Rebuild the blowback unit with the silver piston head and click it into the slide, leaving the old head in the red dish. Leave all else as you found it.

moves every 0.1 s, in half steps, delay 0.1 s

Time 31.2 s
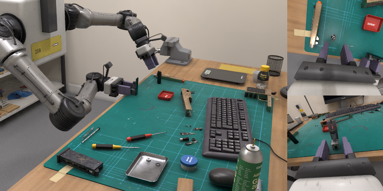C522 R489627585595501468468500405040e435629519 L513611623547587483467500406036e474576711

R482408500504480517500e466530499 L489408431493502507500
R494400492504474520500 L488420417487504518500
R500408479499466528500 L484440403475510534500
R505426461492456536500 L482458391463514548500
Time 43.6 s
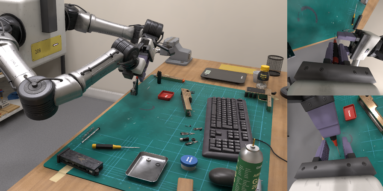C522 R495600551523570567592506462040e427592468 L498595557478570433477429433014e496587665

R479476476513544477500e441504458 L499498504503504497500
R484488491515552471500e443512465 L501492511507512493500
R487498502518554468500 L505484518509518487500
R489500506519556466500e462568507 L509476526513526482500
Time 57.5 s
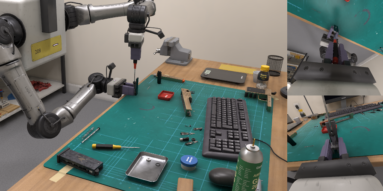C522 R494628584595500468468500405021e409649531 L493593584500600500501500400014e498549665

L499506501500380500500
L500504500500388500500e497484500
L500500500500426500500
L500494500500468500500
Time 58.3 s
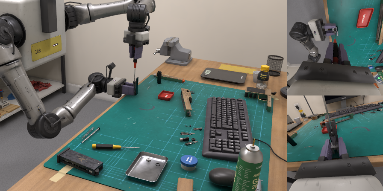C522 R494628584595500468468500405021e409649531 L492592584500600500582500443014e497546665

L500500500500546500500
L500500500500594500500
L500500500500618500500
L500500500500618500500
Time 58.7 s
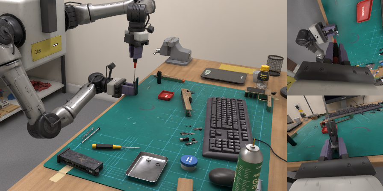C522 R494628584595500468468500405021e409649531 L492592584500600500561500421014e498547665

L500500500501618501500e503512500
L500500500501618501500
L501500499500618500500
L500502500500618500500e501510499
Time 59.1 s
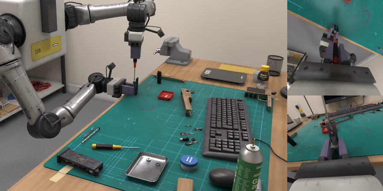C522 R494628584595500468468500405021e409649531 L492591584500600500483500402014e498550665

L499500499500618500500
L499498499500618500500
L500500500500618500500
L500502500500618500500e501510499
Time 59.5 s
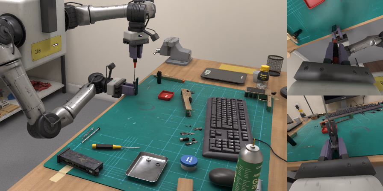C522 R494628584595500468468500405021e409649531 L492591584500600500415500447014e499553665

L500500500500620500500
L500498500500620500500
L499500501501618499500
L499502501501618499500e500504500
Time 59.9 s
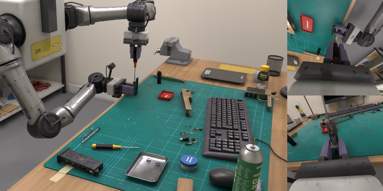C522 R494628584595500468468500405021e409649531 L492592584500600500404500528014e499555665

L500500500500618500500
L501498501501618501500
L500498500500620500500
L500502500500620500500
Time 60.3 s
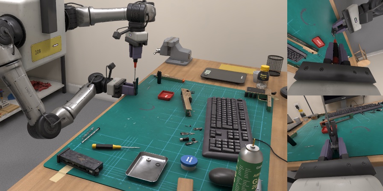C522 R494628584595500468468500405021e409649531 L492592584500600500456500590014e499557665

L500502500500618500500e500504500
L501500501500618500500
L501498501500618500500
L500500500500618500500
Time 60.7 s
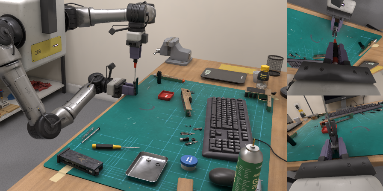C522 R494628584595500468468500405021e409650531 L492592584500600500537500593014e499559664

L500500500500620500500
L500502500500612500500e500504500
Re499494499 L500506500500572500500
L500510500500530500500
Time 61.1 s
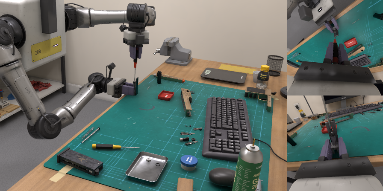C522 R494628584595500468468500405021e409650531 L492592584500600500593500536014e499561664

L500510500
hold
hold
L500506500500452500500
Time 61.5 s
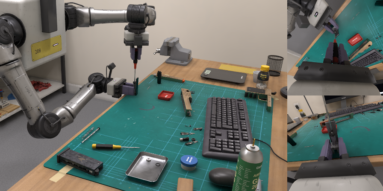C522 R494628584595500468468500405021e409649531 L492593584500600500597500523014e499561664

L500506500500406500500
L500506500500382500500
L500506500500380500500
L499506499500378500500
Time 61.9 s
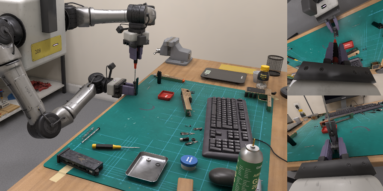C522 R494628584595500468468500405021e409649531 L492593584500600500574500568014e499560664

L499506499500378500500
L499506499500378500500e499488501
L499506499500380500500
L499506499500380500500
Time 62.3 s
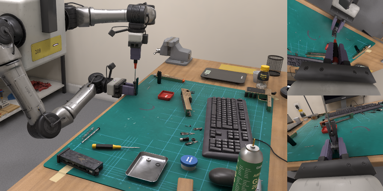C522 R494628584595500468468500405021e409649531 L492593584500600500499500600014e499559664

L499506499500380500500
L500506500500378500500
L500506500500378500500
L500506500500378500500e499488501
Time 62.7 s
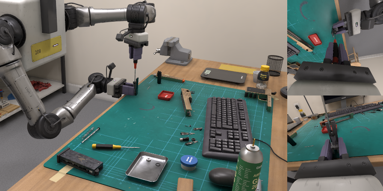C522 R494628584595500468468500405021e409649531 L492593584500600500425500566014e499558664

L500506500500380500500
L500506500500380500500
L500506500500380500500
L500506500499378499500
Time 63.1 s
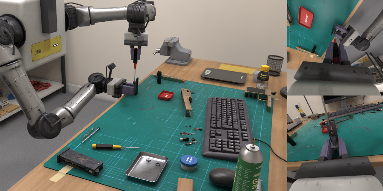C522 R494628584595500468468500405021e409649531 L492593584500600501401500489014e499555665

L500506500499378499500e499490504
L500506500500378500500
L500506500500378500500
L500506500500380500500e499492501
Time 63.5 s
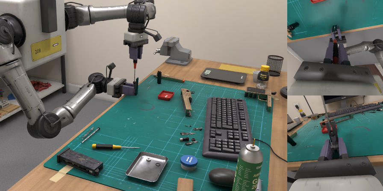C522 R494628584595500468468500405021e409649531 L492593584500600500442501418014e499553665

L500506500499380499500
L501506501499378499500
L501506501499378499500e497488503
L501506501499378499500
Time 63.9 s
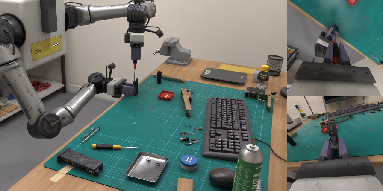C522 R494628584595500468468500405021e409649531 L492593584500600501522500402014e498551665

L500504500499386499500
L500500500500426500500
L500494500500468500500
L500492500
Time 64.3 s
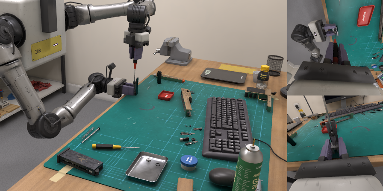C522 R494628584595500468468500405021e409649531 L492593584500600500581500441014e498549665

hold
hold
hold
L500500500500548500500e500500500
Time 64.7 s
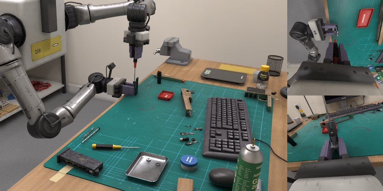C522 R494628584595500468468500405021e409649531 L492592584500600500583500444014e498549665

L500500500500594500500
L500500500500616500500
L500500500500616500500
L501500499500618500500e501508499
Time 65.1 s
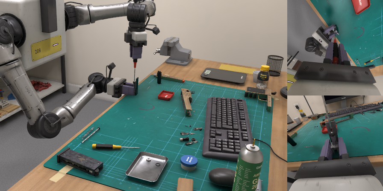C522 R494628584595500468468500405021e409649531 L492591584500600500535500406014e498550665

L500500500500620500500
L499500499500620500500
L499500499500618500500
L500500500501618499500
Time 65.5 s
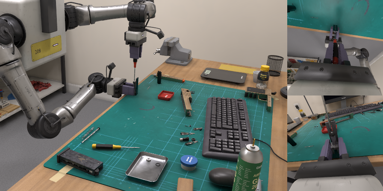C522 R494628584595500468468500405021e409649531 L492591584500600500453500412014e499552665

L500500500501618499500e501506499
L500500500500618500500
L500500500501618501500
L500500500501620501500
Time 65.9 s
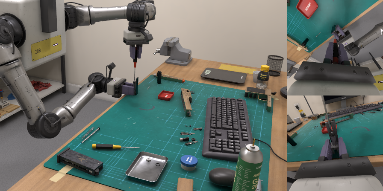C522 R494628584595500468468500405021e409649531 L492591584500600500403500475014e499554665

L500500500500620500500e501510499
L500500500500618500500
L499500501500618500500
L499500501500618500500e500506500
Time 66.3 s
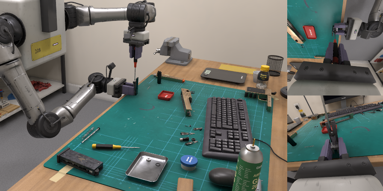C522 R494628584595500468468500405021e409648531 L492591584500600500417500555014e499557664

L500500500500620500500
L500500500500620500500
L500500500500618500500
L500500500500618500500
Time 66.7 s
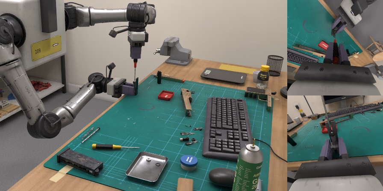C522 R494628584595500468468500405021e409649531 L492592584500600500486500599014e499559664

L501500501500618500500e500504500
L501500501500620500500
L501500501500618500500
L500500500500618500500
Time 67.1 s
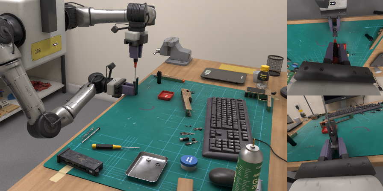C522 R494628584595500468468500405021e409649531 L492592584500600500564500577014e499560664

L499500499500612500500
L500506500500574500500
L500512500
L500510500500504500500
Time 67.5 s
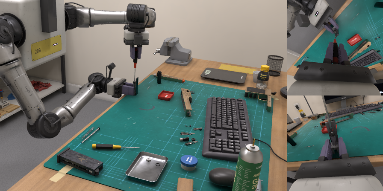C522 R494628584595500468468500405021e409649531 L492592584500600500597500524014e500563664

hold
hold
Re500502500 L500506500500454500500e499492501
L500506500500406500500
